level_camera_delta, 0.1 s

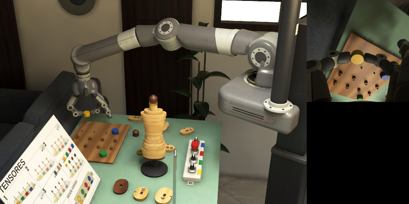R -308 921 1698, 0 100 0, 96 0 27, 25, tips 0 -26 158, 30 97 176, 0 22 160, -30 96 175. Base. Camera 981, -1 45 89, 100 1 0

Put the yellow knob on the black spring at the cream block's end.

R500486500500500500485t500503499i500498501m500494498r500499501 B500500500
